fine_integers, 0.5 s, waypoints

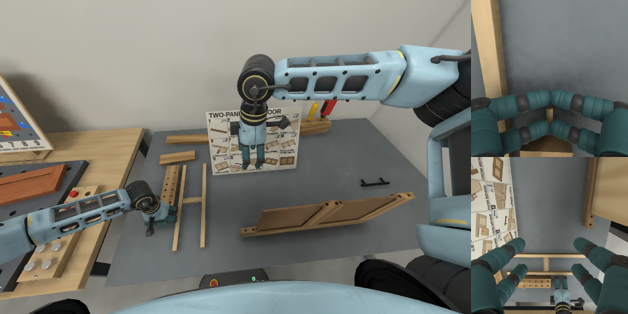R 417 -77 305, 0 0 -100, -100 -1 0, 56, tips 19 -36 131, 19 36 131, -19 36 131, -19 -36 131. L 359 256 0, -3 -1 -100, -3 100 -1, 0, tips 19 7 108, 19 -7 107, -19 -8 108, -19 8 108. Base. Camera 129 -7 663, 62 -7 -78, -10 -99 0
41705,-7725,30493,-22367,22055,51,5583,1861,-3605,13127,1857,3598,13082,-1857,3600,13125,-1857,-3617,13136,35927,25648,-7,505,-31117,100,0,1858,729,10813,1857,-690,10742,-1857,-795,10791,-1857,784,10776,0,0,0

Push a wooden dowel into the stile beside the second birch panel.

41692,-7748,30490,-22357,22045,71,5625,1861,-3620,13128,1857,3557,13076,-1857,3599,13130,-1857,-3616,13133,38091,25672,2165,502,-31111,103,27,1858,569,10816,1857,-516,10732,-1857,-609,10747,-1857,598,10732,-7,-21,-1
